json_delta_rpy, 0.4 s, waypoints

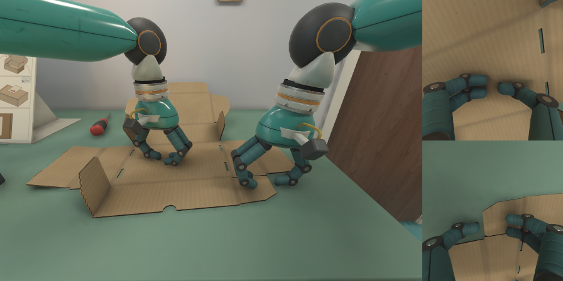R 416 -136 3, -1 17 -99, 1 99 17, 39, tips 0 -29 129, 12 27 131, -12 28 130. L 519 59 -2, -1 -1 -100, 40 92 -1, 15, tips 0 16 125, 12 -16 127, -12 -16 127. Base. Head -7 28. Camera 192 -11 220, 88 -10 -47, -12 -99 0

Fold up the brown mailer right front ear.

{"right": {"position": {"x": 1.8, "y": 5.3, "z": -1.3}, "rotation": {"roll": 0.0, "pitch": 0.1, "yaw": 0.0}, "grip": 0.32, "thumb": {"thumb_x": 0.0, "thumb_y": -0.8, "thumb_z": 1.8}, "index": {"index_x": 0.0, "index_y": 0.1, "index_z": -0.4}, "middle": {"middle_x": 0.0, "middle_y": 0.1, "middle_z": -0.1}}, "left": {"position": {"x": -0.6, "y": 4.3, "z": -16.5}, "rotation": {"roll": 0.7, "pitch": 0.4, "yaw": 0.3}, "grip": 0.18, "thumb": {"thumb_x": 0.0, "thumb_y": 4.7, "thumb_z": 4.0}, "index": {"index_x": 0.0, "index_y": -2.8, "index_z": 3.9}, "middle": {"middle_x": 0.0, "middle_y": -2.8, "middle_z": 3.9}}}
